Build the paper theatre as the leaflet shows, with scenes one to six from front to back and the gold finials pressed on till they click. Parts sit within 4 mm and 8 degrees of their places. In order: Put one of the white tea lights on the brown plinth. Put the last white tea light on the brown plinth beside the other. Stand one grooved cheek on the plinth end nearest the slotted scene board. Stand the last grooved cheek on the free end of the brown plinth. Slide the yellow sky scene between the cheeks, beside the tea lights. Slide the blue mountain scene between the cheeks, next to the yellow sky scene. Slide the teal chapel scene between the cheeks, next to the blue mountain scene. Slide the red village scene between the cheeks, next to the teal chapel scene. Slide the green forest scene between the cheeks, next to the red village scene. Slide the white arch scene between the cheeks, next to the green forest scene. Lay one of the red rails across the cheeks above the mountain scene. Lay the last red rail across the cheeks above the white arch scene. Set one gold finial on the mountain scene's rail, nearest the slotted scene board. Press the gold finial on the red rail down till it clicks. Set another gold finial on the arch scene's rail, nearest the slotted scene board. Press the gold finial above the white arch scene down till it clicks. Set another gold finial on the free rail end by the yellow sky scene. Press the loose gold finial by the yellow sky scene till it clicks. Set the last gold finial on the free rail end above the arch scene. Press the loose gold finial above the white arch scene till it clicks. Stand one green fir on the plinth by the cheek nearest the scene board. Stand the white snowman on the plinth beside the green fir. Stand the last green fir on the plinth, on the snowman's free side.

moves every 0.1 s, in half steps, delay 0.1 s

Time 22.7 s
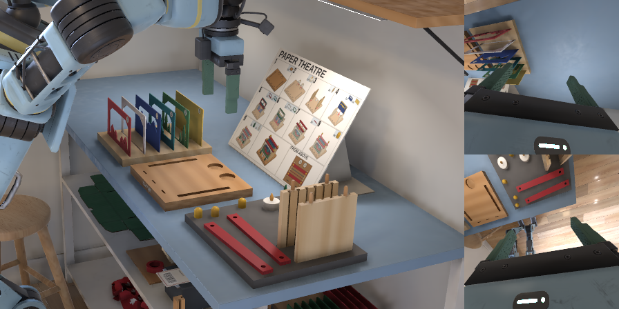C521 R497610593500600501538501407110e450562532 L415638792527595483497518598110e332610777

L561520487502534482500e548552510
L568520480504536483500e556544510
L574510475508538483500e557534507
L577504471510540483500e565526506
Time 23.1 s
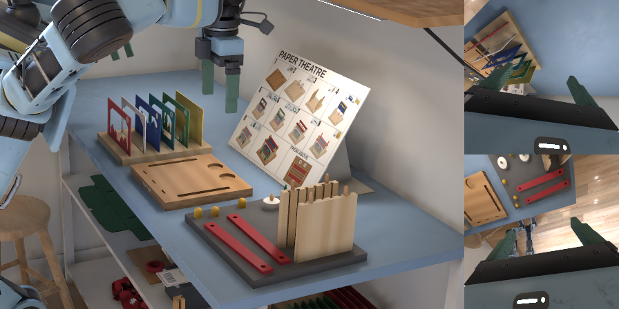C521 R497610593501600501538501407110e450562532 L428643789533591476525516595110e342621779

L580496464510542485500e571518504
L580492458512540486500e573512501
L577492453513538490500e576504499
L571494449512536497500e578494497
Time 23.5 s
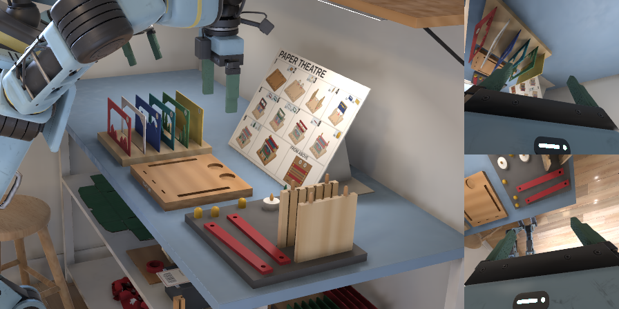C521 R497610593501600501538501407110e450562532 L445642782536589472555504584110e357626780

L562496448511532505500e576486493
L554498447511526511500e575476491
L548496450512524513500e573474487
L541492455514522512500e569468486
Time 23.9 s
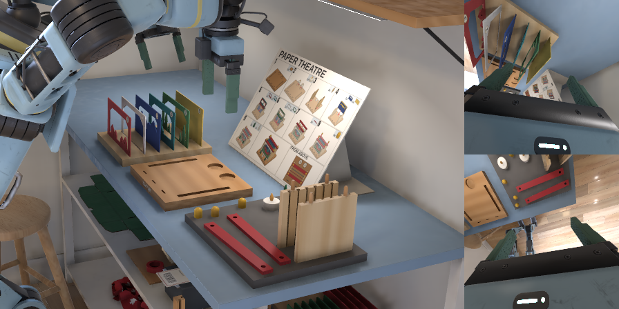C521 R497610593501600501538500407110e450562532 L459641770526592472574499568110e375623778

L535488458516520514500e562464483
L530486464516518512500e558464481
L524484469516516512500e548464480
L521482475518514512500e540460481
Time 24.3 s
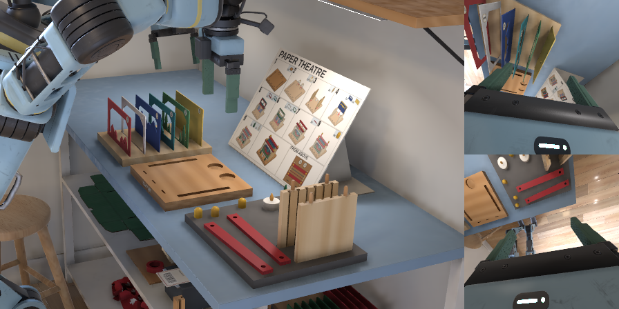C521 R497609593501600501538501407110e450562532 L467639761513597480584500555110e389615774

L518480480517512510500e534462482
L514482482515508508500e532470482
L512480486515506506500e526470483
L509486491513506507500e522476485
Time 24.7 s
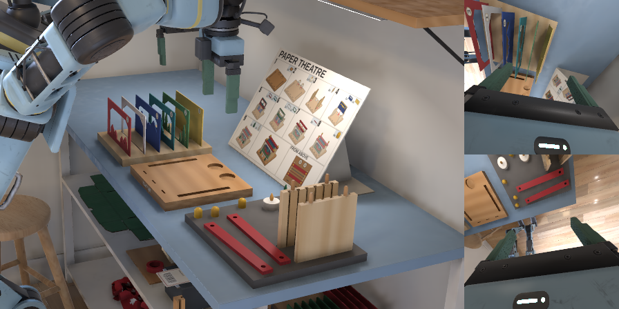C521 R497609593501600501538501407110e450562532 L471635756504600491588500547110e397607770

L507486493508506503500e515478490
L503492496506504503500e509486493
L502490496504502502500
hold
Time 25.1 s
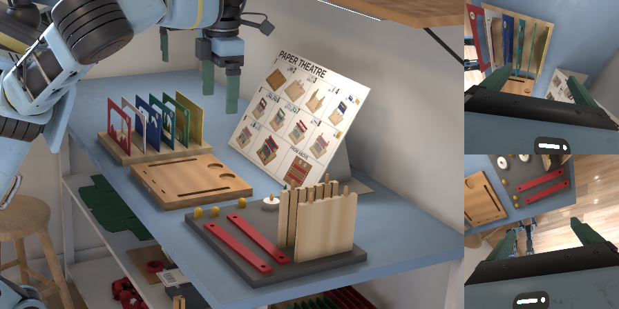C521 R497610593500600501538501407110e450562532 L473632755501600499590500544110e400603768

hold
hold
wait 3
R502500498502502500500
R503498494506502497500
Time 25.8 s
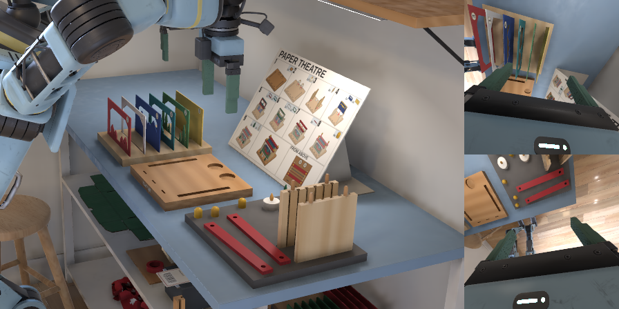C521 R497610593501600501538501407110e450562532 L473632754500600500590500544110e401602767

R503496490508504497500e488506483
R503496488510504497500e484504482
R505498487512506497500e483508478
R506498485513508494500e483514474
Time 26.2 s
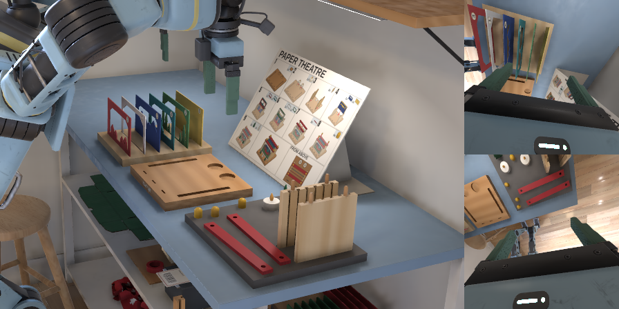C521 R497609591503600506535505407110e447563529 L473632754500600500590500544110e401602767

R508496485515508494500e480518470 L502500500
R506496483520510496500e480524466
R506498483524512495500e479530462
R506500483526514495500e477534460
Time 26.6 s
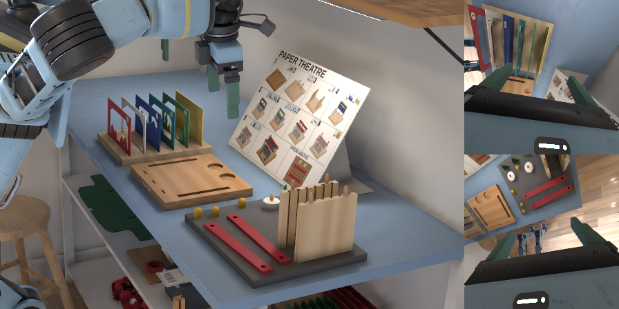C521 R499608588507598518529515406110e443567522 L473632754500600500590500544110e401602767

R507500487528516497500e479540460
R507502491530518500500e481550460
R505504495534520502500e483556462
R504506502539520505500
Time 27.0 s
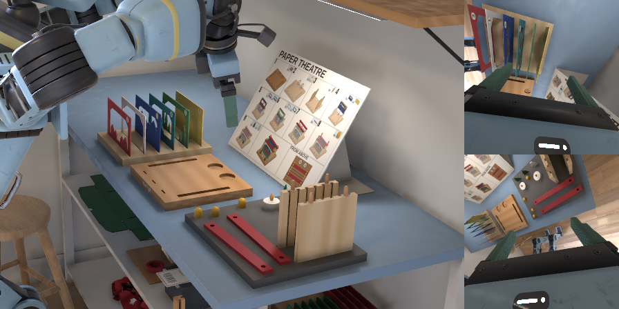C521 R500608585512592537519535408110e439576514 L473632754500600500590500544110e401602767

R503504510541520509500e494574466
R502506518542520513500e499576474
R502502530544520517500e506578481
R499498542547516521500e517586490
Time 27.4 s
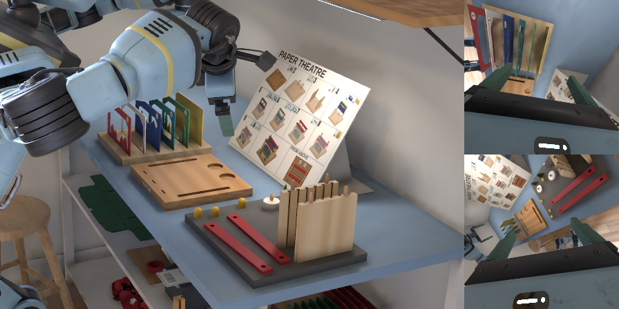C521 R501609587515577562502562422110e437592506 L473631754500600500590500544110e401602767

R496494553545512525500e526586499
R493490563544506527500e537584508
R491486574544502529500e543580519
R486482582540498530500e548574529
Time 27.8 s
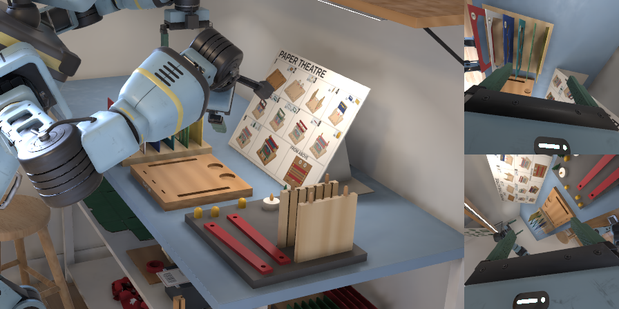C521 R500608598509554583483583448110e442611506 L473631754500600500590500544110e401602767

R480484585532492528500e557568542
R476488587521488526500e560552549
R474506588511484521500e561538555
R476526583498482514500e557528556
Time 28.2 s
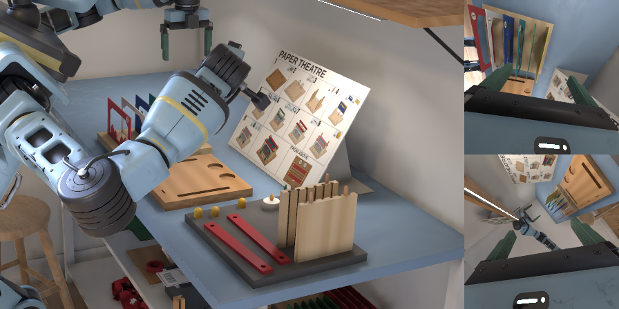C521 R496605616495534594466588467110e454625514 L473631754500600500590500544110e401602767

R481546575487482506500e555514558
R485562564476482499500e549504553
R488574552469482494500e544496551
R493580539465482490500e538490546
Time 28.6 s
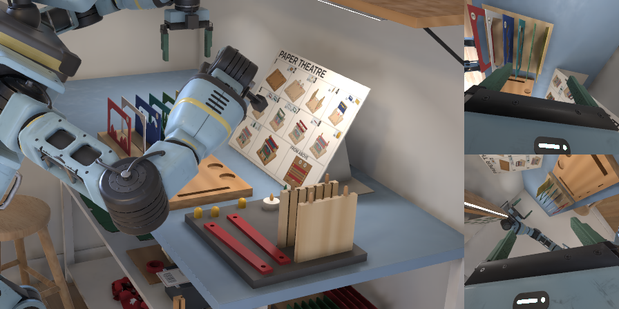C521 R492614633480541589466582454110e467629527 L473632754500600500590500544110e401602767

R497582529462484486500e533486542
R500580520462484484500e531482541
R503576512462486484500e529480541
R507570505462486484500e527474541
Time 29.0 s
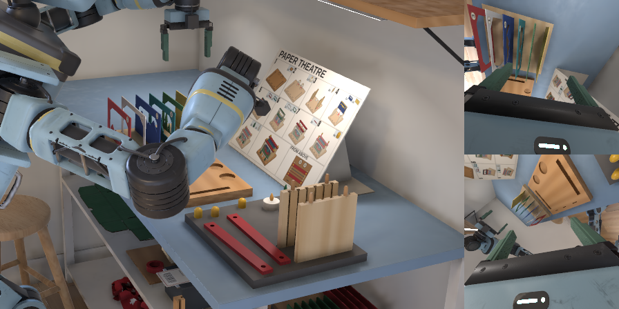C521 R491632640474566571480568430110e474626537 L473632754500600500590500544110e401602767

R510562499462488482500e523476538
R511556495462488482500e520474536
R513550490464490482500e518472532
R517542488466492482500e516472530
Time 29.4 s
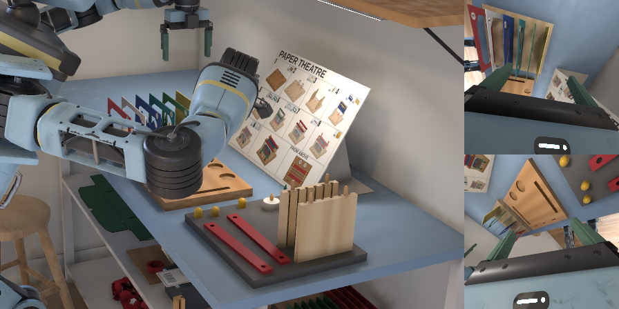C521 R493646640478586546495547412110e480621545 L473631754500600500590500544110e401602767

R518534484468492484500e513474529
R520528482472494483500e511474529
R520522482474494485500e509476525
R520516482476496487500e506478519
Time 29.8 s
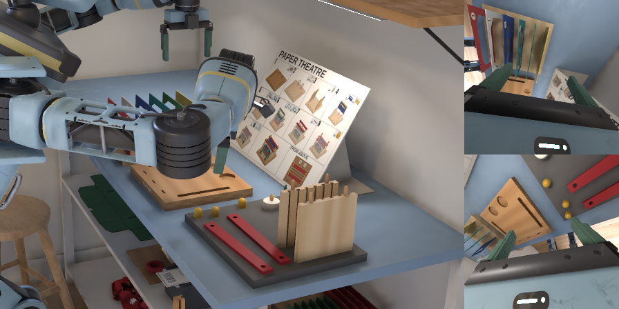C521 R497654637488597523505524403110e483615551 L473632754500600500590500544110e401602767

R518512484478496488500e506480519
R516510486481496490500e504482514
R513508488485498492500e503488512
R511504491489498493500e503490510
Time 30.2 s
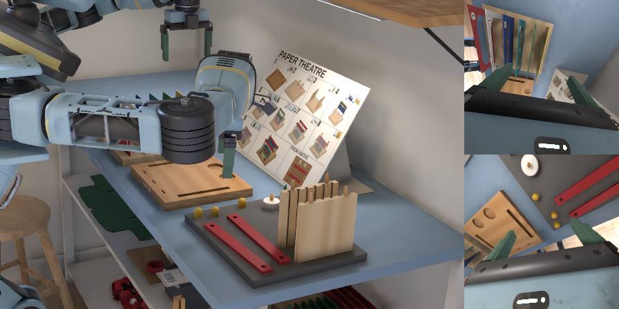C521 R501657633496600506510507401110e484611556 L473632754500600500590500544110e401602767

R507504491491500495500e500492504
R505496495496500497500e500494502
Re500498500
hold
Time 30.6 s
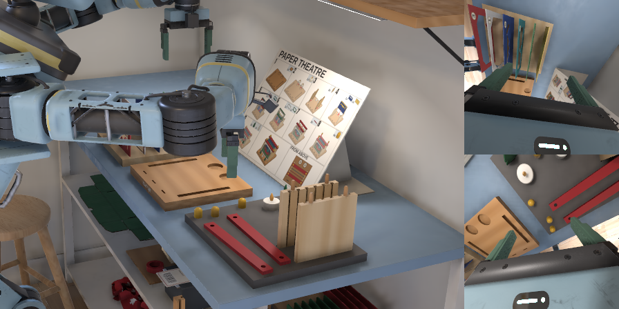C521 R503657632500600500510500401110e484608557 L473631754500600500590500544110e401602767

R500498502
hold
hold
hold
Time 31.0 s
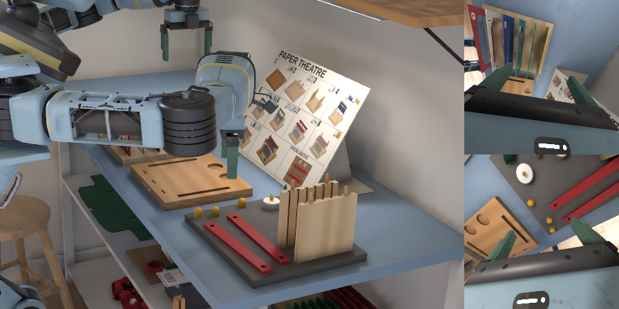C521 R503658632500600500510500401110e485609557 L473631754500600500590500544110e401602767

R511502505500500500460
R527504509500500500460
R552510514500500500460
R573516520500500498467
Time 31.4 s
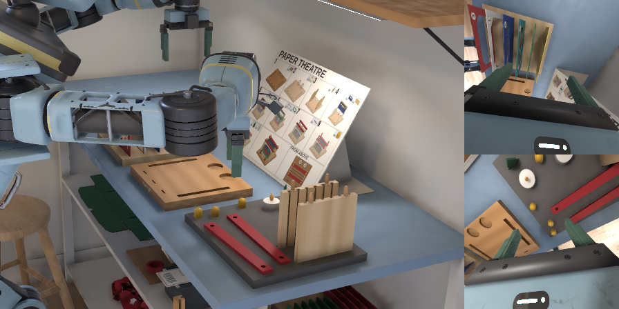C521 R507659633500600500510500401082e485609559 L473631754500600500590500544110e401602767

R583526524
R579536525
R558544517e504516538
R533548510e503516524
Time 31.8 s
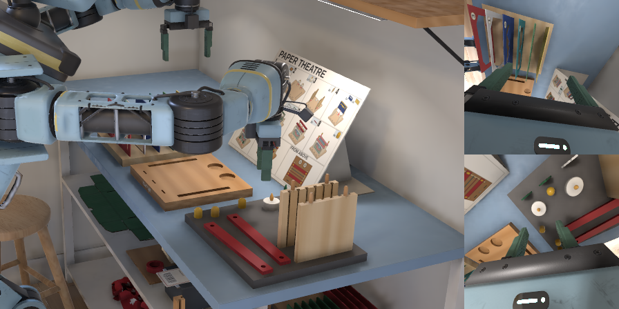C521 R524665638500600500510500401056e487612569 L473632754500600500590500544110e401602767

R515536504
R504520500
R500508500
R500504500
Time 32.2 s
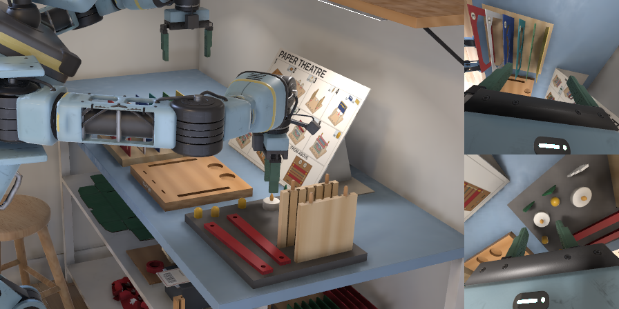C521 R527671638500600500510500401056e488615572 L473631754500600500590500544110e401602767

hold
hold
R502512500502500500494
R504524498
R504538498
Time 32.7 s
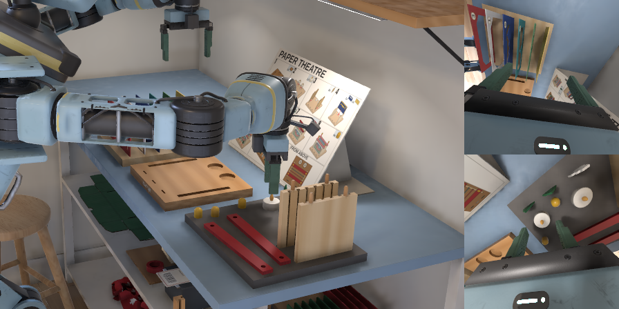C521 R527672639501600500510500401053e487616572 L473631754500600500590500544110e401602767

R502544500502500500500
R500536500
R502520498
hold
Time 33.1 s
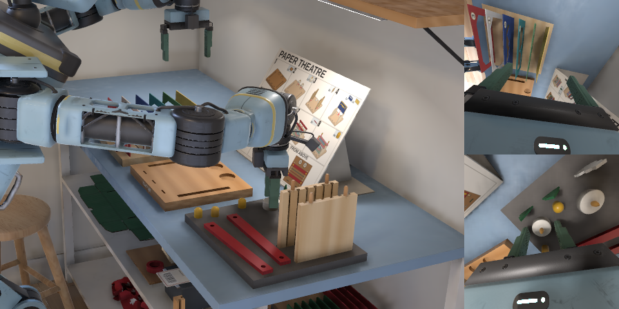C521 R528681638501600501510501401050e487620572 L473632754500600500590500544110e401602767

hold
R498500500500500500480
hold
R500500500
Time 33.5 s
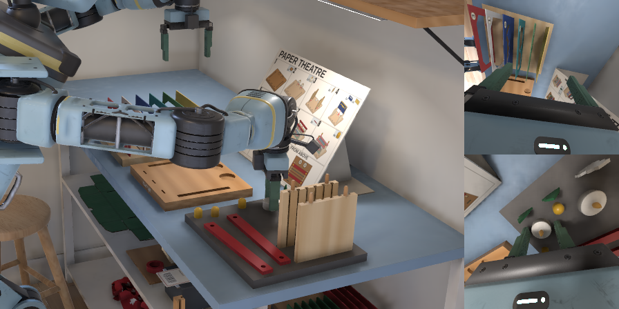C521 R528682638501600501510501401042e487621572 L473632754500600500590500544110e401602767

hold
hold
hold
R500486500 L500514500502500500460e495496505
R498472504 L500534500502500500460e491498507
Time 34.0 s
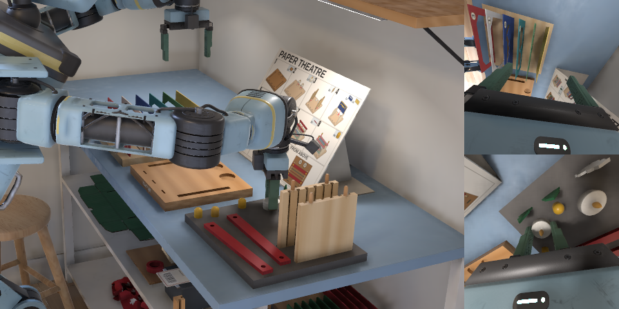C521 R528682638501600501510501401035e487621572 L473632754500600500590500544110e401602767

R487458526 L500560500500500500460e487514510
R472456550500498500500 L500582502500500500460e487532512
R460462571498496500500e501478546 L500584502500500500460
R451478580498496500500e501480562 L500570502500500500460
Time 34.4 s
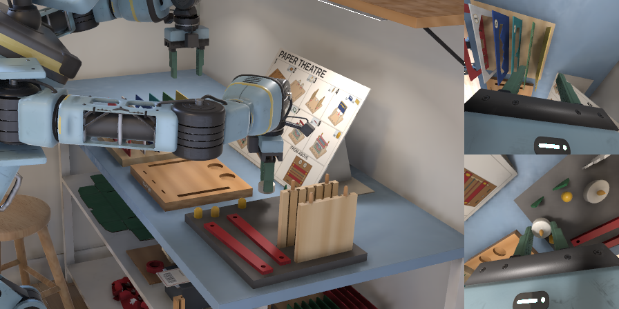C521 R524673645501600501511501401035e488618575 L473647754500600501590500544056e399605769

R452486586500496500500e498488567 L502544500500500498473
R450500585500496502500e494502565 L498530500
R450492587502496500500e492498569 L502508500e500510500
R450496587502496500500e488498572
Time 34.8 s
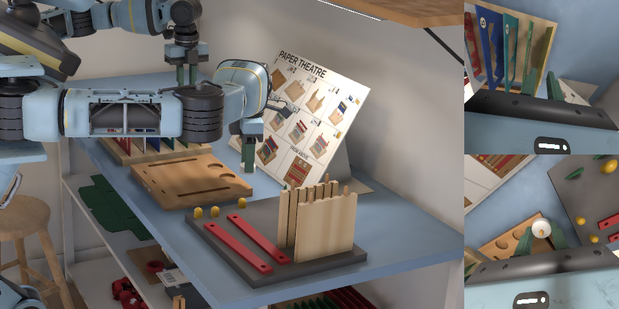C521 R513670664500600501514501401035e487615589 L473655755500600500590499544021e397609770

R450498587500496500500
R450496587500496500500 L500496500500500500500
R450506585500496500500
R453516580502496500500 L500500500
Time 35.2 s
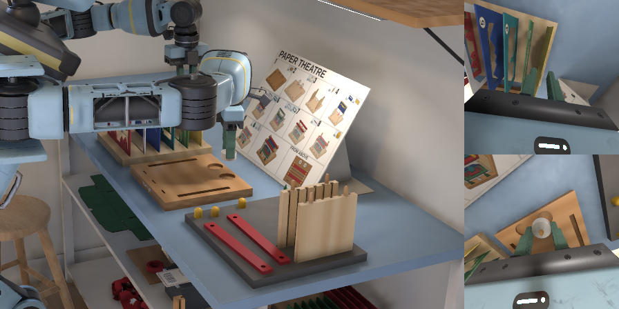C521 R502670683500600501517501401035e484615606 L473655754500600500590500544021e398610770

R465530559
R478540535
R492536515e492512519
R498522504
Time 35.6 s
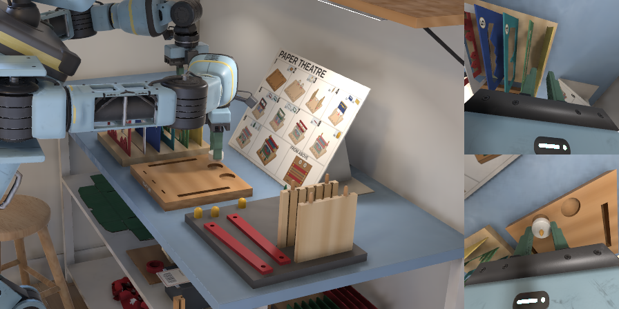C521 R495677694500600501519501402035e479619618 L473655754500600500590500544021e398610770

R500508502
hold
hold
hold
R500504498498500500500
